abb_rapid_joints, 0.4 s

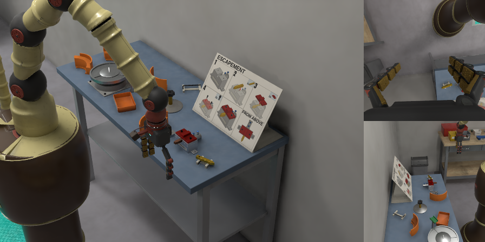R joints 56 13 25 104 0 37 -56, 315 -426 245, 0 1 -100, 0 100 1, 132. Torso joints 389. Base. Camera -297 -1613 1380, 42 70 -58, 85 -52 -1
MoveAbsJ [55.9,13.1,25.1,104.4,0.0,37.4,-55.8], vmax, fine, tool0;
g_MoveTo 132.0;
Set_torso [389.5];
Set_base [0.0,0.0,0.0];

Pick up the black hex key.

MoveAbsJ [55.4,12.7,25.1,104.7,-0.2,37.2,-55.2], vmax, fine, tool0;
Set_base [22.2,72.3,-0.2];
